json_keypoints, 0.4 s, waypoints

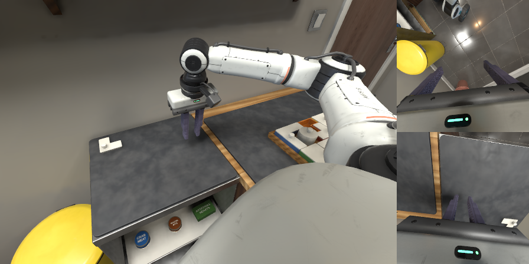R 451 -384 94, 14 -7 -99, 39 92 0, 29. L 322 416 127, 0 1 -100, -68 73 0, 128. Base. Head -48 40. Camera 127 -63 479, 52 -57 -64, -74 -67 0
{"right": {"points": [433.4, -375.7, 212.5, 441.0, -406.2, 94.1, 460.3, -361.0, 93.9]}, "left": {"points": [321.8, 415.7, 246.5, 271.5, 470.3, 126.7, 372.8, 362.4, 126.4]}, "base": [0.0, 0.0, 0.000], "head": [-0.832, 0.697]}

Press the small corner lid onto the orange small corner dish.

{"right": {"points": [541.1, -279.4, 211.7, 562.4, -307.2, 94.3, 568.8, -258.4, 94.2]}, "left": {"points": [321.7, 415.9, 246.5, 271.5, 470.3, 126.6, 372.7, 362.4, 126.5]}, "head": [-0.829, 0.697]}
